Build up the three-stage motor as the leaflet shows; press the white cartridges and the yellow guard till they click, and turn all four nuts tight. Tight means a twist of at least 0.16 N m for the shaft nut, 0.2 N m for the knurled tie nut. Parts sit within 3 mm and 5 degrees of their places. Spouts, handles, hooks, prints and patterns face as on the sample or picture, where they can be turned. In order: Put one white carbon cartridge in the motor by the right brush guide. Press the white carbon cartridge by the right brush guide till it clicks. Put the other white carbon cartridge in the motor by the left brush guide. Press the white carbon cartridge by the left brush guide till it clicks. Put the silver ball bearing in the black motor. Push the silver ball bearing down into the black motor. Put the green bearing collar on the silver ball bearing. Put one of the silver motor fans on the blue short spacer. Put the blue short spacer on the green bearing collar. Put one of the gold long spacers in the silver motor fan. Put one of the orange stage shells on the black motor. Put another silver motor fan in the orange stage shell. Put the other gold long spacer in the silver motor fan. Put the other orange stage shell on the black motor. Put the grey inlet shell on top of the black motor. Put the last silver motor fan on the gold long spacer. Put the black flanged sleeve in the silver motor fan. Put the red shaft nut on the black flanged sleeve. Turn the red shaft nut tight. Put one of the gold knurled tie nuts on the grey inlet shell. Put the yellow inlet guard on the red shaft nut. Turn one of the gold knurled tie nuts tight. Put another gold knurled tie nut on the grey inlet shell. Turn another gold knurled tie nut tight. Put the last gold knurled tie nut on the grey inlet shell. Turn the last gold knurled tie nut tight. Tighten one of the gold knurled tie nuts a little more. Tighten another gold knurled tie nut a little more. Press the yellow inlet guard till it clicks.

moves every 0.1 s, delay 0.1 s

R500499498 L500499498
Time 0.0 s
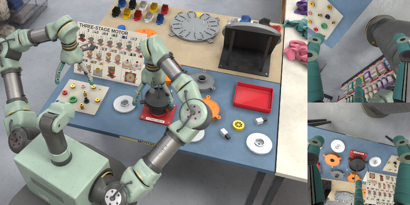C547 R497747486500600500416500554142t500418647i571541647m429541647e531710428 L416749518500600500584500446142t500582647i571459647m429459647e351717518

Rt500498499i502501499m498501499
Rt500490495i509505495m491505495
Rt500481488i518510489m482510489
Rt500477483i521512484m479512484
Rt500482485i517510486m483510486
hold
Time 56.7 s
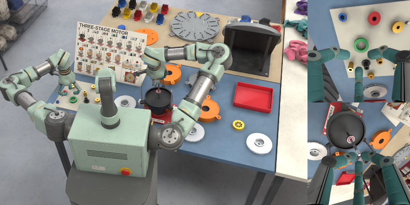C547 R502788553511591539526459588012t500486647i513507646m488507647e562720510 L385834576500600500485501599039t500528633i524486632m476487633e340773522

Lt500538514i535480515m465480515
Lt500541508i539478507m461477507
Lt500532500i528484500m472484500
Lt500518497
Lt500508498
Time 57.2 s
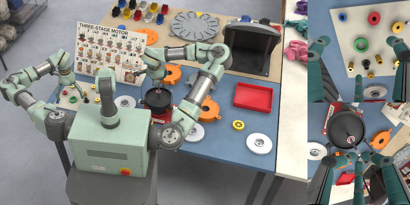C547 R502788553511591539526459588012t500486647i513507646m488507647e562720510 L385834576500600500485501599135t500574649i566462648m434462648e340773522

hold
hold
R501505498 Lt500493501i496502500m504502500
R501512498 Lt500487500i490506500m510505500
R501520498 Lm510505500
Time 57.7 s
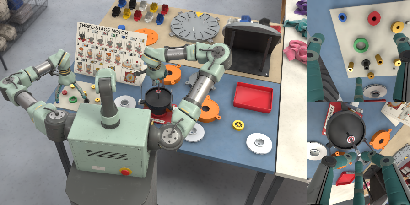C547 R502788553511591539526459588012t500486647i513507646m488507647e562720510 L385834576500600500485501599142t500581647i570460647m430460647e340773522

R501525498 Lt500491499i491505499m509505499
R501534499 Lt500494499i491505499m509505499
R501541499 Lt500495500i491505500m509505500
R501542500 Lt500495500i490506500m510506500
R501536499 Lt500494500i490506500m510506500
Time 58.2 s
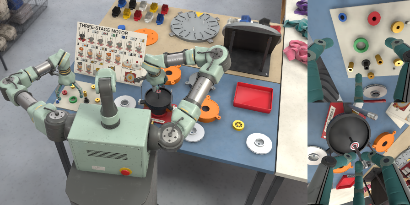C547 R503799553512591539526459588012t500486647i513507646m488507647e562726514 L385834576500600500485501599112t500565646i554469647m446468647e340773522

R501528499 Lt500492500i490506500m510506500
R500522498 Lt500492500i490506500m510506500
R500520499 Lt500492500i490506500m510506500
R501519499 Lt500492500i491505500m509505500
R501519499 Lt500492500i496502500m504502500
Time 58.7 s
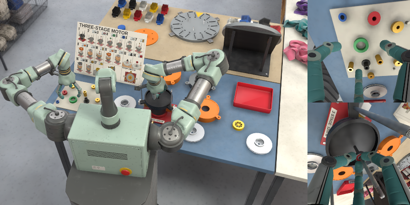C547 R503812553512591539526459588013t500486647i512507646m488507647e561734518 L385834576500600500485500599082t500555646i540477647m460477647e340773522

R501516499 Lt500490500i496502500m504502500
R501514499 Lt500499500i498501500m502501500
R501512499 Lt500490499i484509496m516509496
R501511499 Lt500497500i499501500m501501500
R501513499 Lt500495500
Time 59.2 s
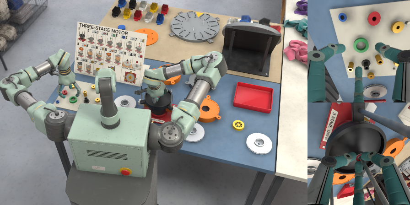C547 R502818553511591540526459587013t500486647i512507646m487508647e560738520 L385834575500600500485500599056t500543646i528484645m472483645e340773522

R501516500i500500501 Lt500498500
R502519500m501498500 Lt500498500
R503521500i501499502m502497500
R503522501i502498502
R503522500m503496500
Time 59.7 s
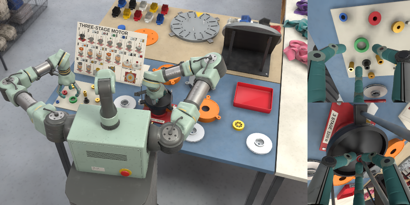C547 R502820553512591541526458587014t500486647i511509645m486509647e560740520 L385834575500600500485500599061t500539646i533481647m467481647e340773522

R503522500i503498503
Rt500497502m505495499
R504519500t500495502i504497503m507494498
R504513500t500494503
R504506499t500493503i505496504m509492497
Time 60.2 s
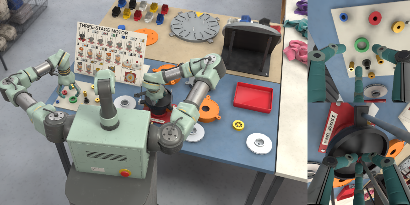C547 R502821553511590542526456586014t500489645i511509645m483511648e560741521 L385834575500600500485500599061t500539646i533481647m467481647e340773522

R504497499i505496504
R502488498t500492504i502496502m509491497
R501481497t500492503i501497500m509492496
R500477496t500494503i500499500
R500480497t500501500i498502498m502500499
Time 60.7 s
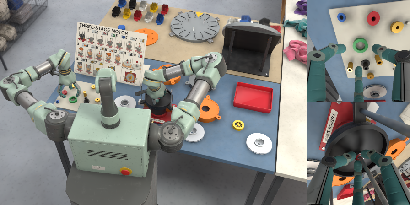C547 R503819554512591539526459588013t500483648i516505649m490503646e560739520 L385834576500600499485501599061t500539646i533481647m467481647e340773522

Rt500504498i497503498m498503500
Rm495505502
hold
Rm497503502
Rm498502501
